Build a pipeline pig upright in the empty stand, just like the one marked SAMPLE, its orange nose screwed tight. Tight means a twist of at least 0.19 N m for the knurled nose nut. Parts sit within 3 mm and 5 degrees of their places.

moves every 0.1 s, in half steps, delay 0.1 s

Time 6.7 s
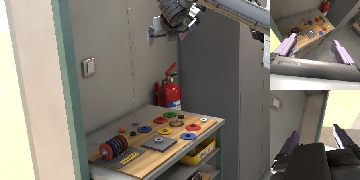C518 R542571685425562477553535423094e643556749 L521559562493554584599491514094e596548480

R489514512481520494460
R483522520471532489460
R479528526461542485500
R473540532453554484460
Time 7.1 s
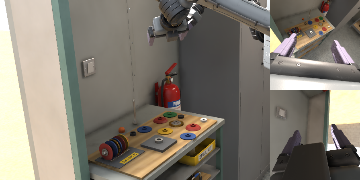C518 R538576689425564481535513407070e642555749 L521559562493554584599491514094e596548480

R468550538446564482466
R467556540442570483500
R467560540441570486500
R467564540439570488500
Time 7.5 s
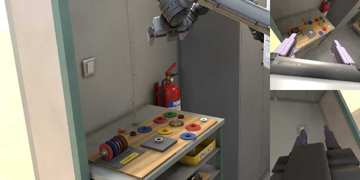C518 R531588698426567490484468407036e639556749 L521559562493554584599491514094e596548480

R467568540442572490500
R467572540442572492500
R467576540441572494500
R469580540442574498500
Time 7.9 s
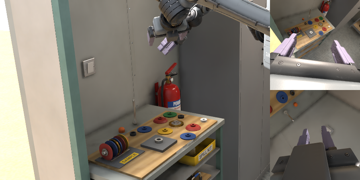C518 R523604707428570500439437452036e634558749 L521559562493554584599491514094e596548480

R468584538445574499500
R469588540446572501500
R468588538446570503500
R470588537449570504500
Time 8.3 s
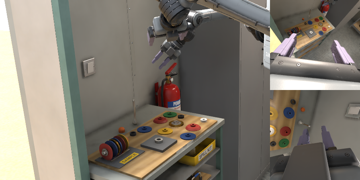C518 R516624715431572509431430519036e626563750 L521559562493554584599491514094e596548480

R471590535451568506500
R473590534454564509500
R473590534455564511500
R473590532457562510500
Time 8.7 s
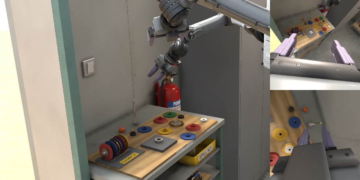C518 R510644723434573518458444572036e618570749 L521559562493554584599491514094e596548480

R474592530459560511500
R475592532460560513500
R476592531461558515500
R476592529463556516500
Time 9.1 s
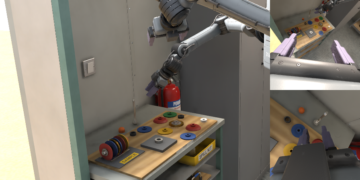C518 R504665730437573525502469595036e610581746 L521559562493554584599491514094e596548480

R477592526465556516500
R477586525467552515500e465552476
R478580524471544514500e467546475
R482566521482528510500
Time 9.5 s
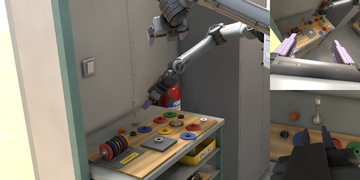C518 R499685736440573531542496591036e603593741 L521559562493554584599491514094e596548480

R486556515491514505500
R490542509
R494528506
R497514503
